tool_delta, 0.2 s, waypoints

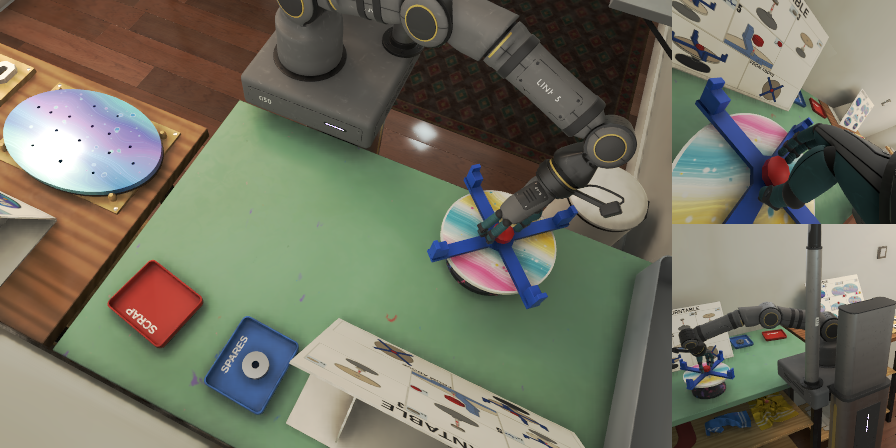R 308 738 387, 0 100 0, -94 0 -35, 43, tips 13 12 105, 18 68 106, 3 67 105. Base. Camera 851, 3 88 47, 100 -3 0

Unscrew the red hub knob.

R499501501500500500500t501499500i500500500m500500500 B500500500
